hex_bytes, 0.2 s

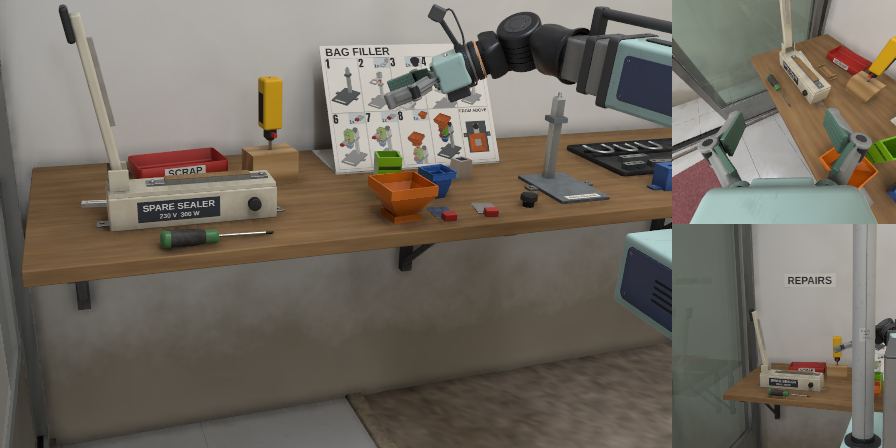R 93 264 1228, -90 42 10, 11 0 99, 96. Base. Camera 1296, 1 37 93, 100 -3 0

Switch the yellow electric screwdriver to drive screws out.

800800800800800800000B00800806
